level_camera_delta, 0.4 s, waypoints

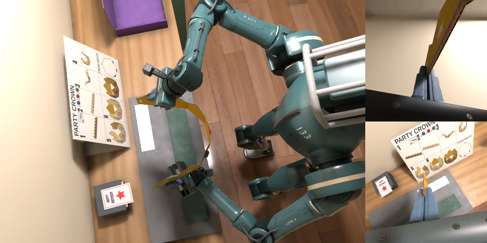R -146 968 386, -58 81 7, 10 -1 99, 0. L -94 1036 132, -39 -90 -20, -42 -2 91, 1. Base. Camera 1379, -5 95 30, 100 5 0

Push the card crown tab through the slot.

R498500497500489500499 L504500502500506500499 B500500500
